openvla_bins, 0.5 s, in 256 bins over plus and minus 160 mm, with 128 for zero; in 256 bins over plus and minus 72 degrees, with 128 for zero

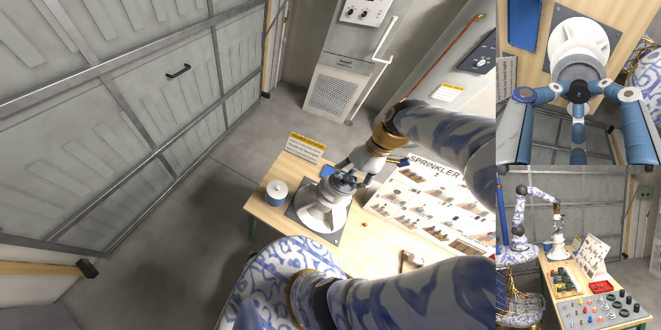R 338 42 558, 0 57 82, -68 60 -42, 29, tips 0 -22 146, 20 11 146, -19 11 146. Base. Camera 1483, 0 -57 -82

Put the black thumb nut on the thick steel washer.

128 131 131 128 130 131 23 128 132 127 122 125 125 133 124 125 128 128 128
